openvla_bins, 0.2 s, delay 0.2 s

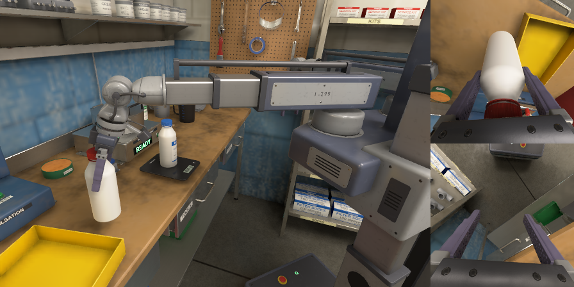R 382 -158 1251, -4 90 42, -90 15 -41, 80. L -299 89 635, -34 87 36, 14 43 -89, 71. Camera 558, 4 -90 -42

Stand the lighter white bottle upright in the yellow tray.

128 128 128 128 128 128 255 107 141 98 129 116 122 195
